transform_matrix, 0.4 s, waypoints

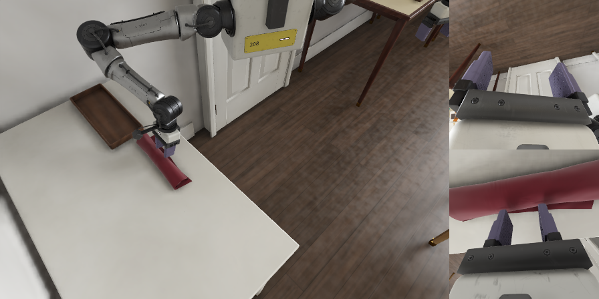R 333 -476 53, 11 -24 -97, -91 -42 0, 44. L 288 534 313, 0 0 -100, 0 -100 0, 94. Base. Camera 980 -432 860, -58 16 -80, 27 96 0
right matrix: 0.401 -0.909 0.110 0.333 -0.878 -0.416 -0.236 -0.476 0.261 -0.002 -0.965 0.053; gripper: 0.044
left matrix: 1.000 -0.001 0.000 0.288 -0.001 -1.000 0.001 0.534 0.000 -0.001 -1.000 0.313; gripper: 0.094
base: 0.000 0.000 0.000

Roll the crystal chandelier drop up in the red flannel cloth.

right matrix: 0.401 -0.910 0.109 0.350 -0.879 -0.416 -0.235 -0.514 0.258 -0.001 -0.966 0.050
left matrix: 1.000 -0.001 0.000 0.288 -0.001 -1.000 0.001 0.533 0.000 -0.001 -1.000 0.313
